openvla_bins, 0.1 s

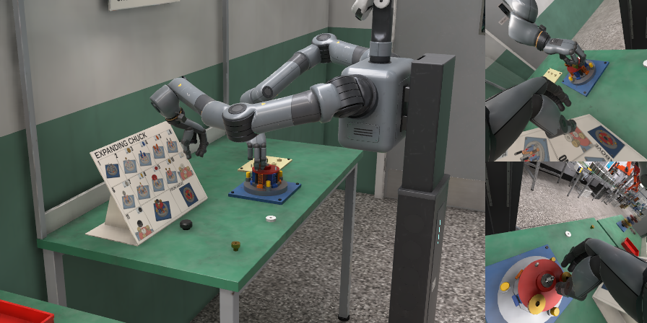R 58 5 2269, 0 91 41, 5 40 -91, 32, tips 17 23 123, 26 71 125, 6 71 124, -13 40 67. L -160 -27 2178, 0 95 31, -74 21 -64, 29, tips 17 -24 124, 26 -69 125, 6 -69 125, -13 -40 66. Base. Camera 813, 0 -95 -31

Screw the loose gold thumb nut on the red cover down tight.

128 128 126 129 128 128 85 128 128 128 128 128 128 128 128 128 128 128 128 128 128 128 128 128 128 76 128 128 128 128 128 128 128 128 128 128 128 128 128 128 128
